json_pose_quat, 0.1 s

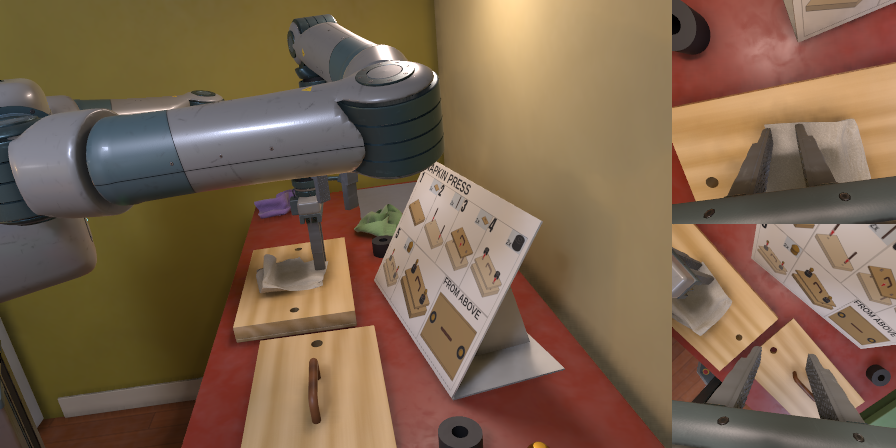R 507 -210 278, -1 0 -100, 16 -99 0, 61. L 580 29 53, -1 0 -100, -55 -83 0, 32. Base. Camera 71 -948 565, 47 81 -36, 83 -54 -14
{"right": {"position": [0.507, -0.210, 0.278], "rotation": [0.000, 0.997, 0.080, -0.004], "gripper": 0.061}, "left": {"position": [0.580, 0.029, 0.053], "rotation": [0.001, 0.957, -0.289, -0.004], "gripper": 0.032}, "base": [0.000, 0.000, 0.000]}

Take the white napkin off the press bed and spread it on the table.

{"left": {"position": [0.580, 0.029, 0.050]}}
